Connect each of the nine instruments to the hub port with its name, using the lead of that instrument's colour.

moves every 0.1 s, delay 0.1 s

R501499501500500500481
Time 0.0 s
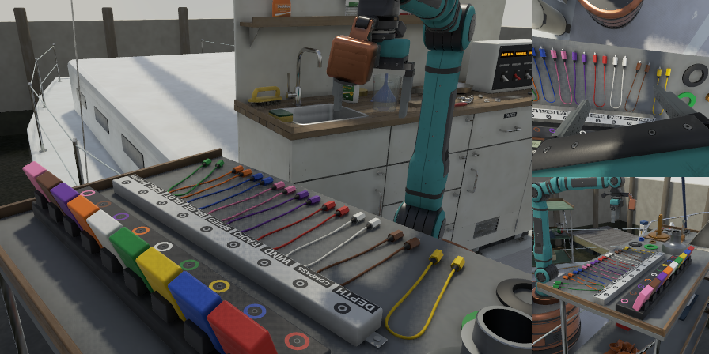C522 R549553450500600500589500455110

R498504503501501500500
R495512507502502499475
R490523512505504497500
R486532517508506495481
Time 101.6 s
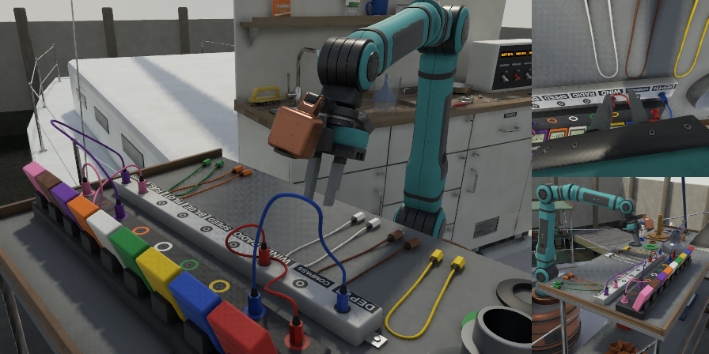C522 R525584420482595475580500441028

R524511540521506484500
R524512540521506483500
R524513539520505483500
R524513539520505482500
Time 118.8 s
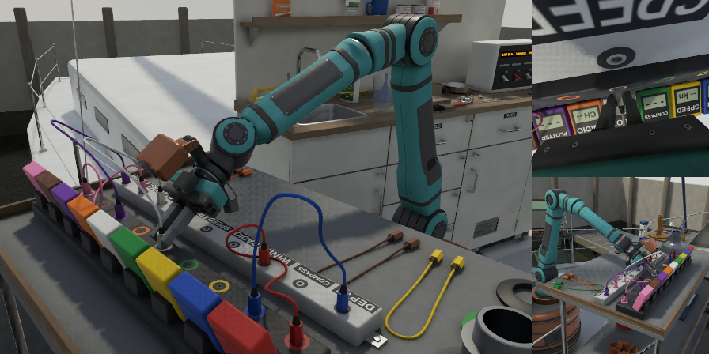C522 R456602416449555434579500439017

R501500500
R501498500
R501498500501500499500
hold
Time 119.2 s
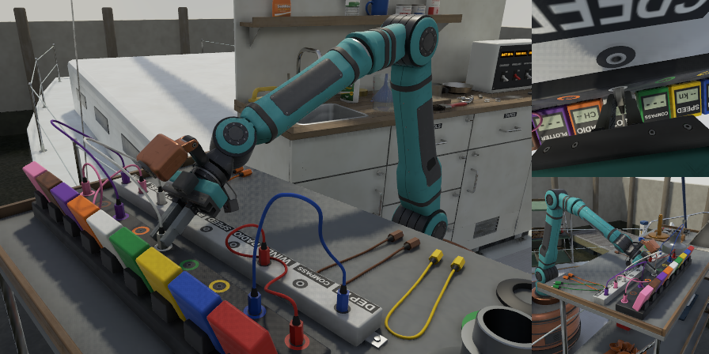C522 R456602416449556435579500439017

hold
hold
R501498500500500500512
hold
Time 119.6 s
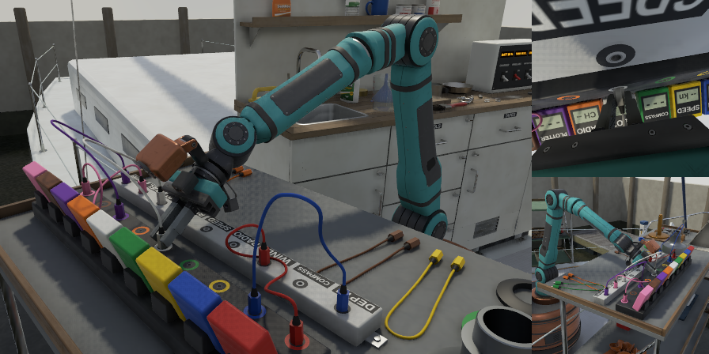C522 R456602416449556435579500439018

hold
hold
R502497502
R507490508
R512481515
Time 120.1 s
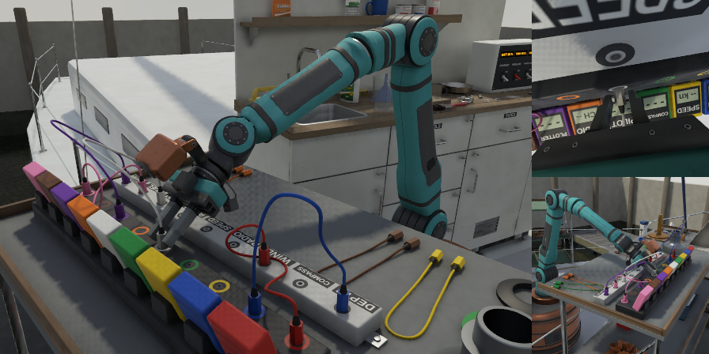C522 R456601416449556435579500439029

R519469524
R525462530
R529455536
R530453540
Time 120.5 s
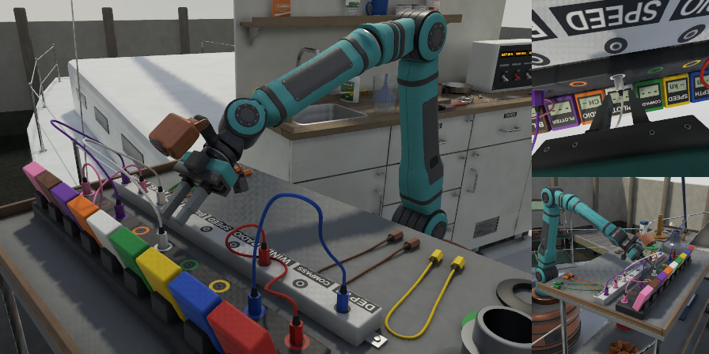C522 R461592424449556435579500439029

R524462548504499497500
R517476555508498494500
R509492559513496490500
R504500560517495487500
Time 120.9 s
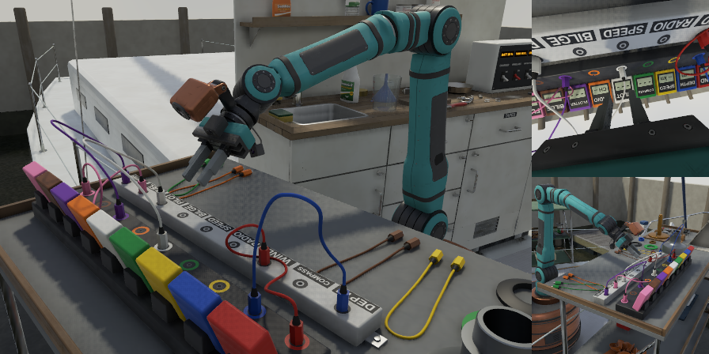C522 R469581439452561437580500440029

R501504559520494486500
R500506559521493486500
R500507559521493486500
R500507559522493486500
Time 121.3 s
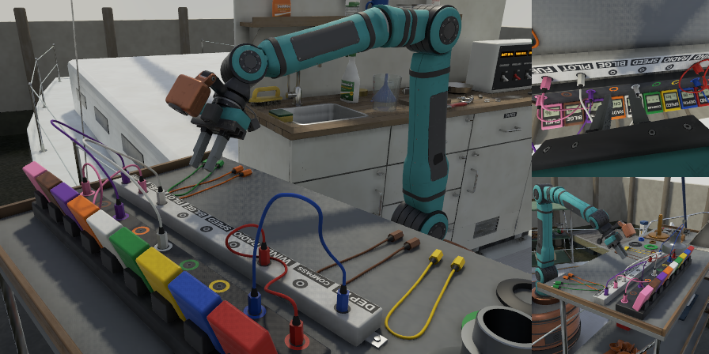C522 R469583458467579449584500446029

R500507559522494487500
R499507558523494487500
R499508558523494488500
R499509558523493488500
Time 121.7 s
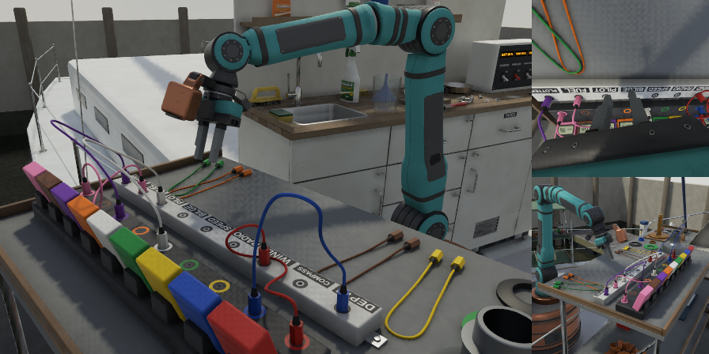C522 R468585477482593468588500452029

R499509558523493489500
R499510558523493489500
R499510558523493489500
R499510558524493490500
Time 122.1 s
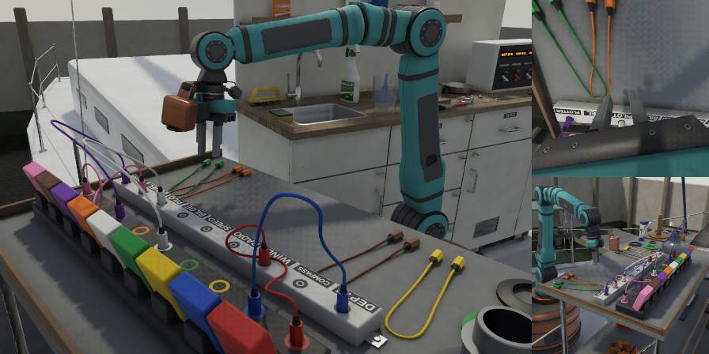C522 R468589496496600491591500459029

R499511557524493490500
R499511557524493491500
R499512556524494491500
R499512555524493492500
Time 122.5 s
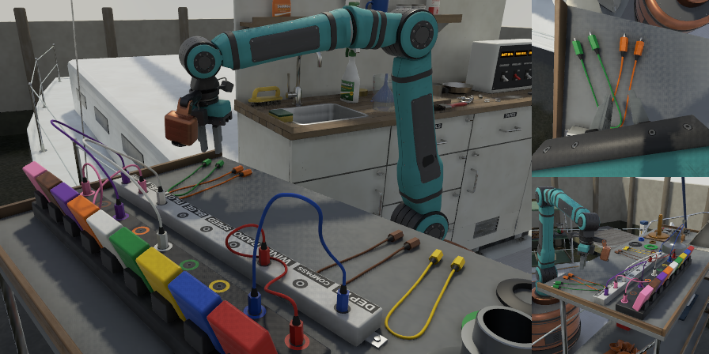C522 R467593514506598517594500466029

R499513550522494493500
R499513544519494494500
R500513535514496495500
R500513527510497497500
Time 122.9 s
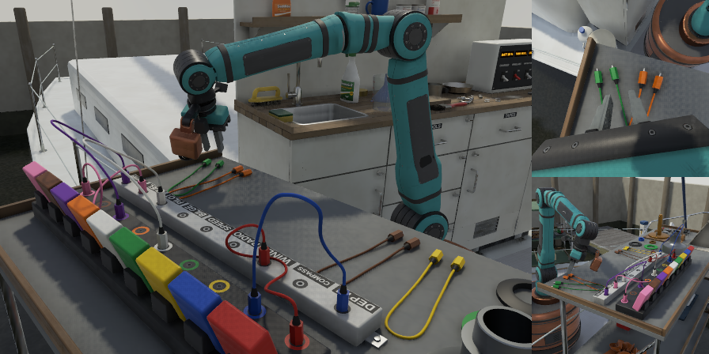C522 R467597530512591540596500472029

R500509517
hold
hold
hold
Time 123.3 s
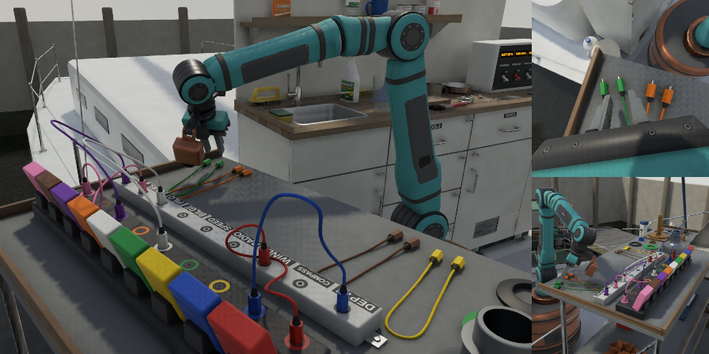C522 R466600536513588546596500474029

hold
R503511506
R505522512
R507529516499500500500
R506527515
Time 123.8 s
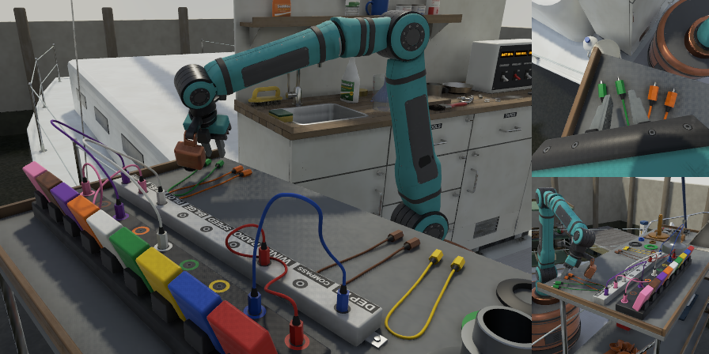C522 R467604538513588546596500474029

R505520512
R503513508
R502507505
hold
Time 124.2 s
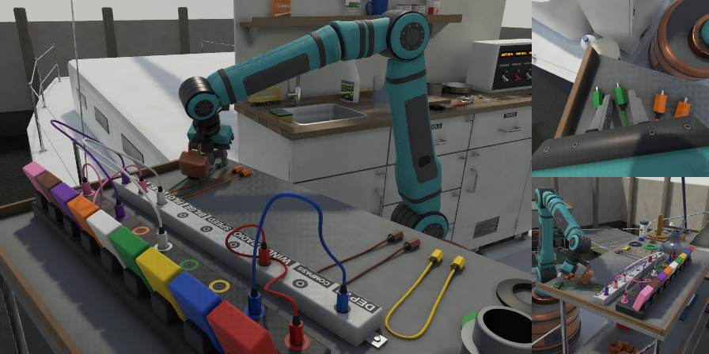C522 R468611541513588545596500474029

R502500501
hold
R502499500500500500472
hold
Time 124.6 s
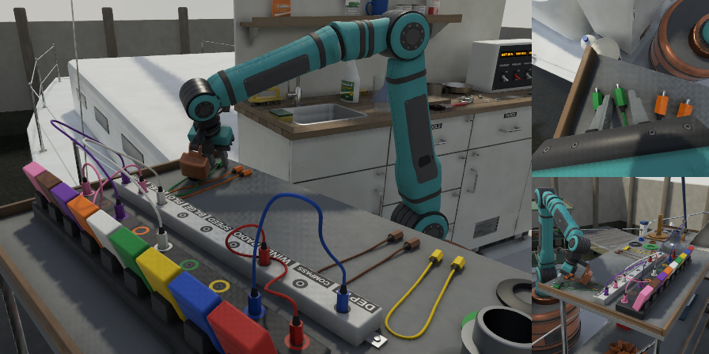C522 R468612542513588545596500474025

R501499501
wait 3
R504488497
R508478493
R517468482
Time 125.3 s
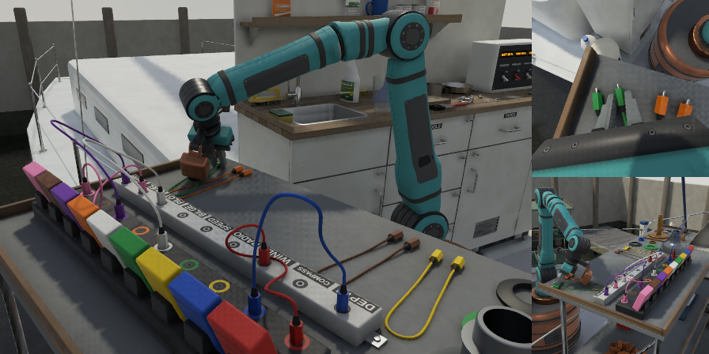C522 R468612542513588545596499474017

R527465472
R536467460499501501500
R542471453497501501500
R546476448492504502500
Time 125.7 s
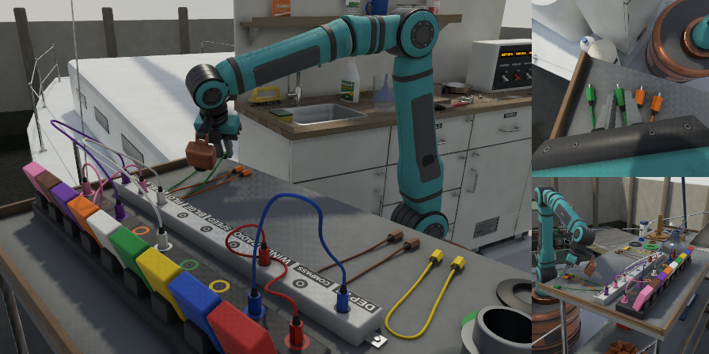C522 R475602534512588545597500474017

R548480445487506503500
R549483442482508505500
R549485441480509507500
R549487440478510508500
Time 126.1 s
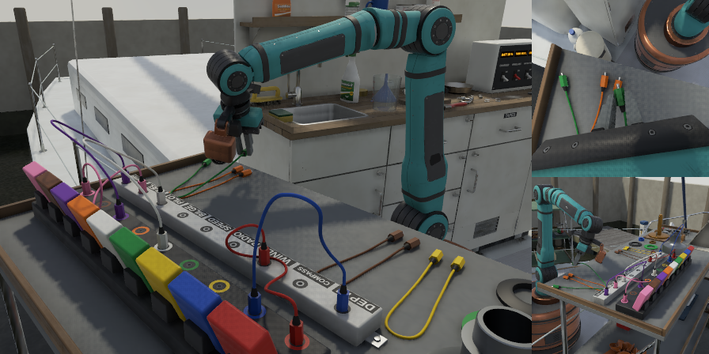C522 R490595517511593535595500469017

R548488439478510509500
R547489438478510509500
R546490437478510509500
R545492437478510510500
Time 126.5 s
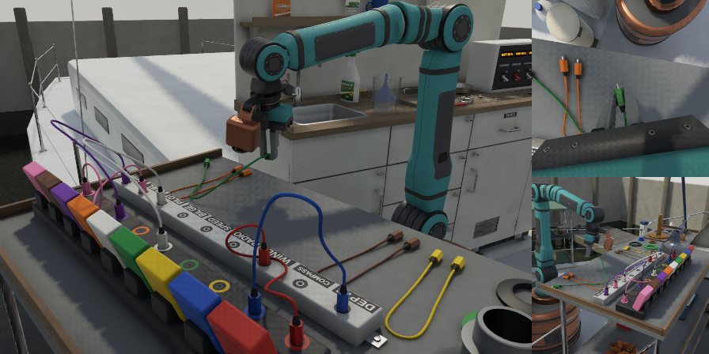C522 R505591497504599512591501459017

R544492436479510511500
R542492435479510512500
R540492433479510512500
R536492432479510512500
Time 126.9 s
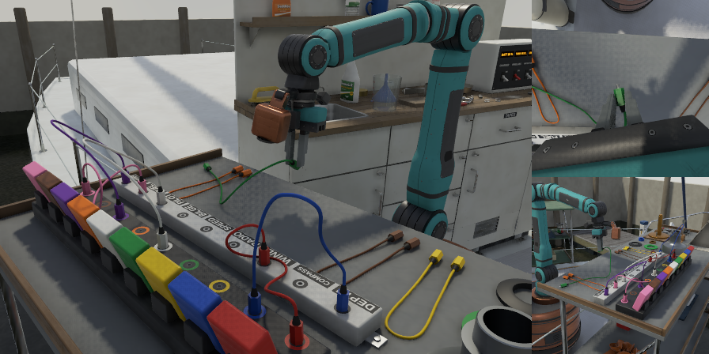C522 R519589476492599490586501449017

R533492431480510513500
R528493429481510513500
R524492427481509514500
R517492425481509515500
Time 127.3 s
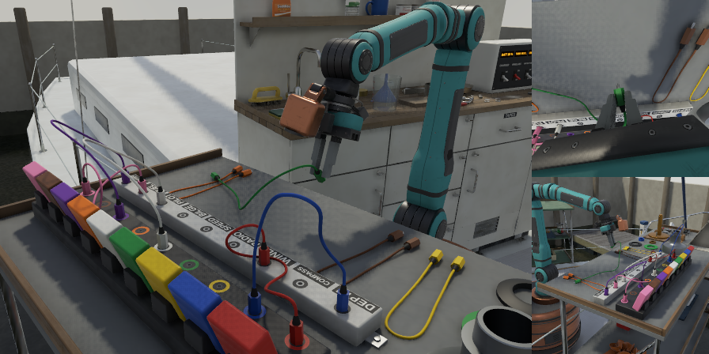C522 R530587454476593471580501439017

R510492424481509515500
R500493423482510516500
R492494423482510516500
R482495425483509517500
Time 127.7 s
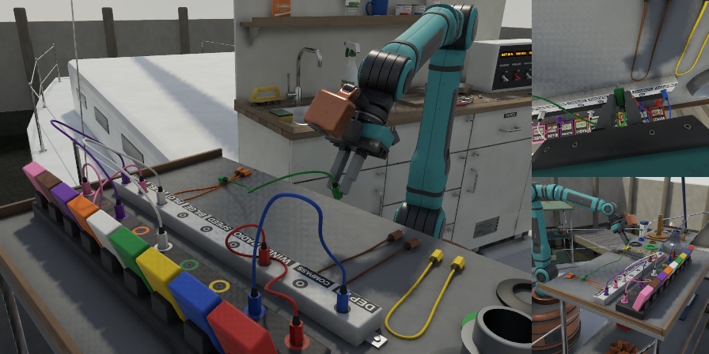C522 R534584430458580457572501431017

R475497428483509517500
R468502433484509518500
R465508438485508517500
R467517449489506514500
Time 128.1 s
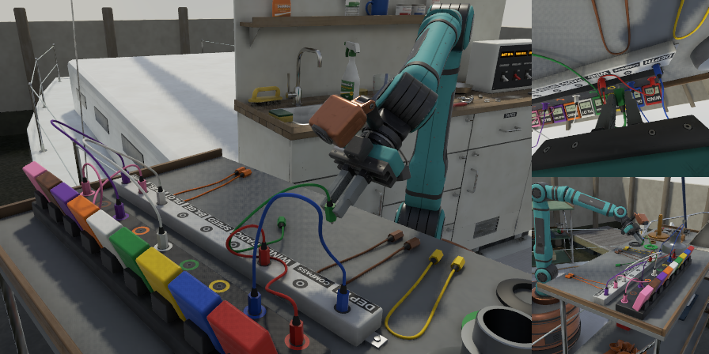C522 R527584407440563450564500423017

R471525461492504510500
R479529475
R486528486497501503500
R493519494
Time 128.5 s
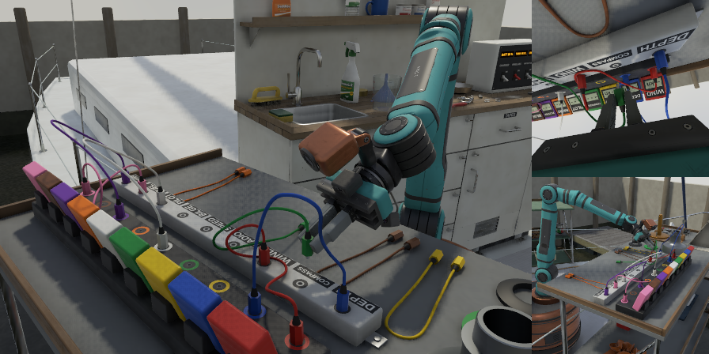C522 R517591392430549449559500419017

R498510499
hold
hold
hold
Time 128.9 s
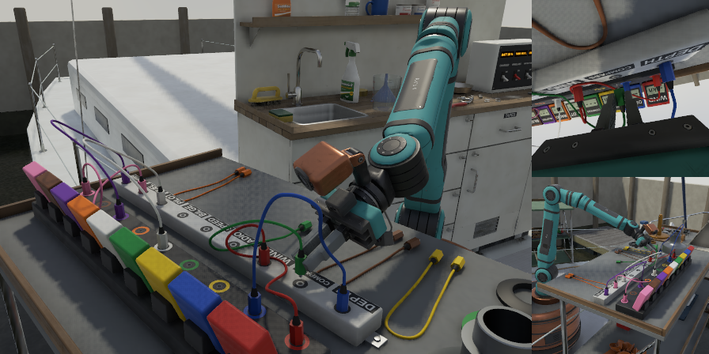C522 R515596391429548448559500419017

R499503501
R499507501
R499511501499500501500
R500511500
R500511500
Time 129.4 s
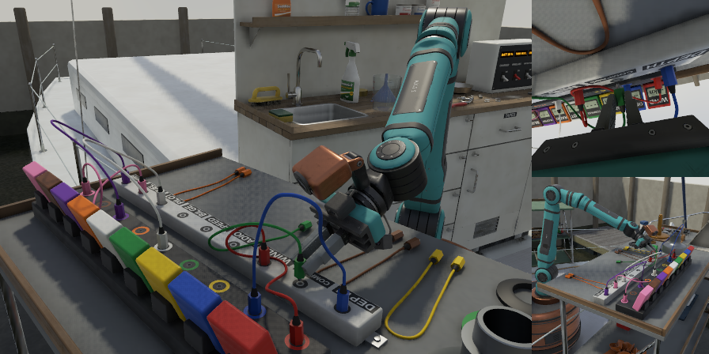C522 R515598391429548448559500419017

R499511500500500500500
R499513500
R499514500
R499514500
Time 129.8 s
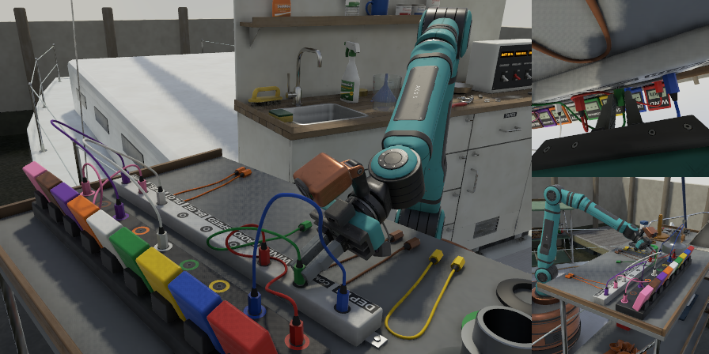C522 R515600391428546447559500419017

hold
R499505500
R500500501
R500498501
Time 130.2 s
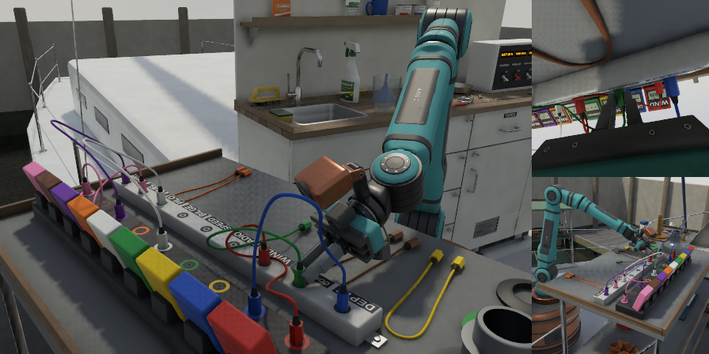C522 R515601391428545447559500419017

hold
hold
hold
R500498501500500500512
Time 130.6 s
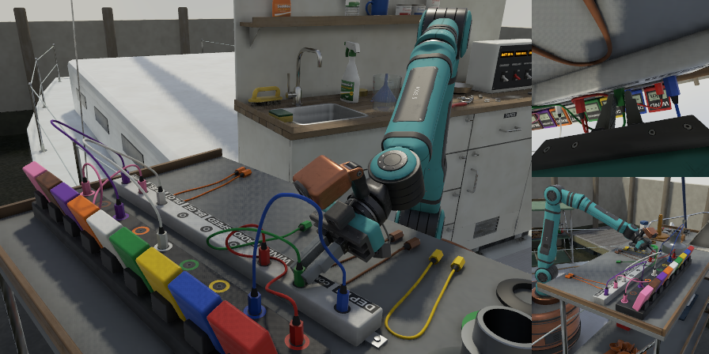C522 R515601391429547448559500419017

hold
hold
hold
R502498502
R508492506
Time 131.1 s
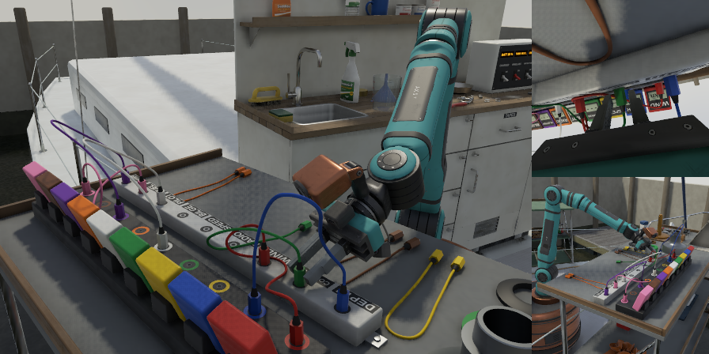C522 R515601391429547448559500419029

R515485512
R522476520
R525472527501500499500
R519476531504499494500
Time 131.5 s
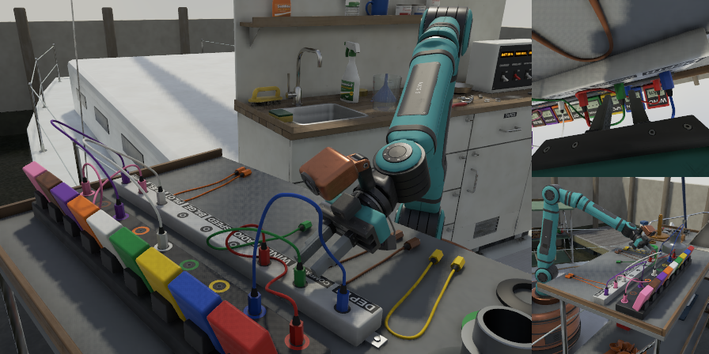C522 R519598394429547448559500419029

R510482533508497489500
R503489532511495485500
R500492530513494483500
R500493529514494483500
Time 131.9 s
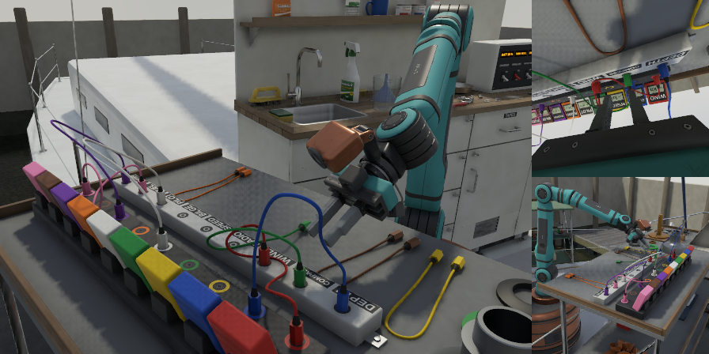C522 R523591404434557450561500421029

R500494529515494482500
R500495530515493482500
R500495530516493482500
R499496531516493482500
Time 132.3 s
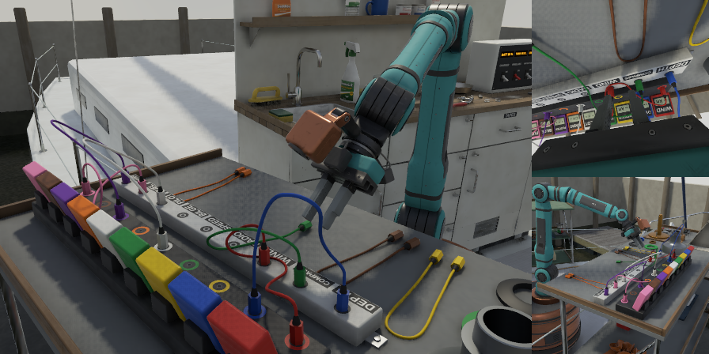C522 R522590413450575457566501425029

R499497531517493482500
R499498531517493482500
R498498531517493483500
R498500531518494484500
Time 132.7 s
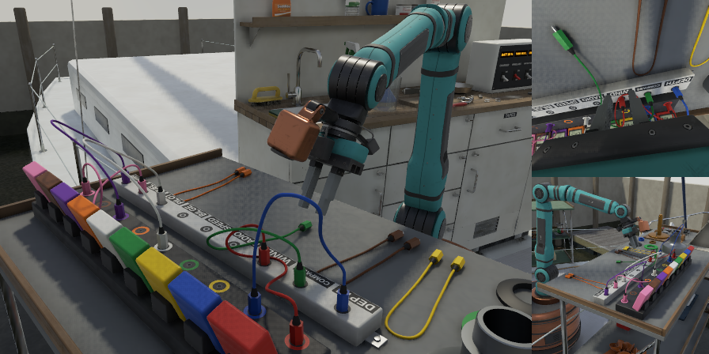C522 R522589423470590469572500430029

R498501531518494484500
R498502531518494484500
R497504531519494485500
R497507530519494485500
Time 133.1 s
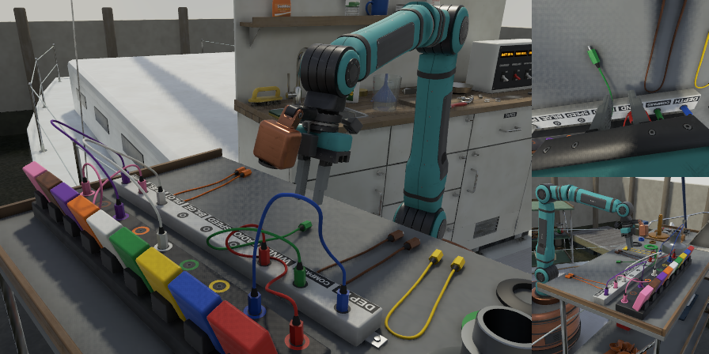C522 R521589433489598486577500436029

R498510529519494486500
R498513525518494487500
R499514521517495489500
R499516515514496491500
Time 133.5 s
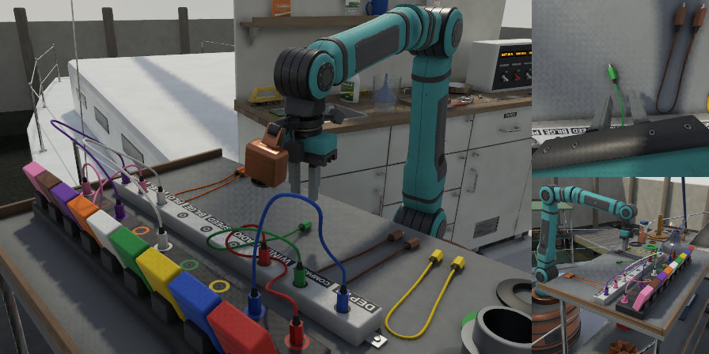C522 R520592442505600506581499441029

R500518511510497494500
R501515507
hold
R502503502501500500500
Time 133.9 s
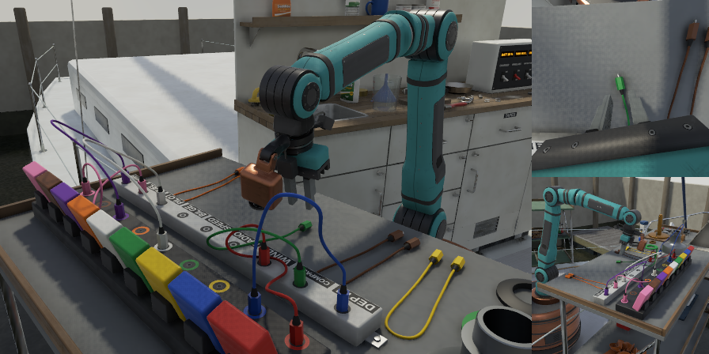C522 R520598446513597519583500445029

R501500500
hold
hold
R503512503
